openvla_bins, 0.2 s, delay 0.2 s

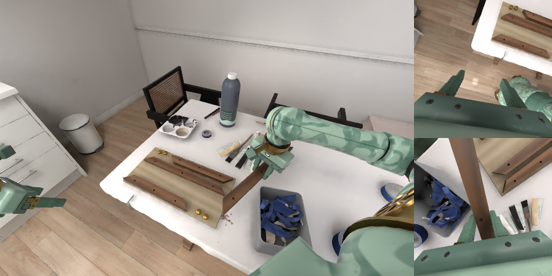R 179 111 557, -7 71 70, -66 -56 50, 32. L -429 158 451, 14 38 91, 94 25 -25, 80. Base. Head -29 44. Camera 1365, 0 -72 -69

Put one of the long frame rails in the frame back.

146 131 123 127 145 144 1 128 128 128 128 128 128 185 128 128 128 128 128
